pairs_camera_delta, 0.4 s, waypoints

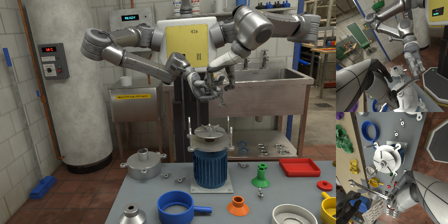R 199 -77 960, 81 12 -57, 6 95 30, 0, tips 18 46 133, 18 57 134, 7 48 68, -11 47 60. L 185 -78 870, 11 87 49, 96 3 -27, 12, tips 16 -31 123, 18 -71 124, 6 -47 80, -11 -43 72. Base. Camera 602, -7 -94 -32

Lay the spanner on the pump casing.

R: position x=+5 y=-1 z=-5 rotation rx=-0.1 ry=+1.0 rz=+0.4 thumb thumb_x=+5 thumb_y=+31 thumb_z=-16 index index_x=+6 index_y=-27 index_z=-15 middle middle_x=+0 middle_y=+0 middle_z=+0 ring ring_x=+0 ring_y=+0 ring_z=+0 | L: position x=+0 y=+0 z=+1 rotation rx=+0.0 ry=+0.0 rz=-0.1 grip=-1 thumb thumb_x=+0 thumb_y=+0 thumb_z=+0 index index_x=+0 index_y=+1 index_z=+0 middle middle_x=+0 middle_y=+0 middle_z=+0 ring ring_x=+0 ring_y=+0 ring_z=+0 | base forward=+0 left=+0 turn_left=+0.1
